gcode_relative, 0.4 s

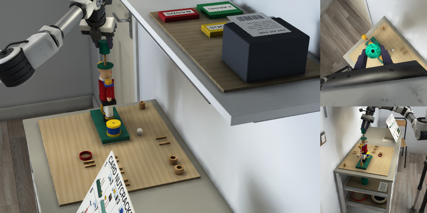R 721 10 349, 25 42 -87, 86 -52 0, 37. Base. Camera 351 -1685 1044, 28 83 -48, 95 -32 -1

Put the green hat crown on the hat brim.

G91 G1 X0.0 Y-0.1 Z-20.2 A0.0 B0.0 C0.0 S34.4
